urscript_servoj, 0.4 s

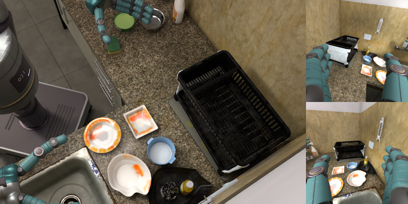R joints 60 22 4 126 87 73 -75, 607 -427 420, 86 51 -7, 51 -86 1, 202, tips 0 -119 232, 37 116 235, 0 116 235, -37 116 235. L joints 43 30 3 139 -74 -70 92, 632 236 366, 83 -55 -7, -54 -83 15, 202, tips 0 120 232, 37 -117 234, 0 -117 234, -37 -117 234. Torso joints 228. Camera 875 -544 1459, -5 39 -92, 97 23 5
servoj([1.0402, 0.3755, 0.0784, 2.2016, 1.5225, 1.2810, -1.3041]) # right
rq_move(0) # right
set_thumb([0.000, -0.119, 0.232]) # right
set_index([0.037, 0.116, 0.235]) # right
set_middle([0.000, 0.116, 0.235]) # right
set_ring([-0.037, 0.116, 0.235]) # right
servoj([0.7418, 0.5213, 0.0537, 2.4247, -1.2919, -1.2290, 1.6077]) # left
rq_move(0) # left
set_thumb([0.000, 0.120, 0.232]) # left
set_index([0.037, -0.117, 0.234]) # left
set_middle([0.000, -0.117, 0.234]) # left
set_ring([-0.037, -0.117, 0.234]) # left
set_torso([0.228])

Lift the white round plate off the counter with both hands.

servoj([1.0321, 0.3657, 0.0770, 2.2166, 1.5247, 1.2607, -1.2863]) # right
rq_move(16) # right
set_thumb([0.000, -0.108, 0.232]) # right
set_index([0.037, 0.105, 0.235]) # right
set_middle([0.000, 0.105, 0.235]) # right
set_ring([-0.037, 0.105, 0.235]) # right
servoj([0.7283, 0.5254, 0.0619, 2.4184, -1.2634, -1.2075, 1.6259]) # left
rq_move(17) # left
set_thumb([0.000, 0.107, 0.232]) # left
set_index([0.037, -0.105, 0.235]) # left
set_middle([0.000, -0.105, 0.235]) # left
set_ring([-0.037, -0.105, 0.235]) # left
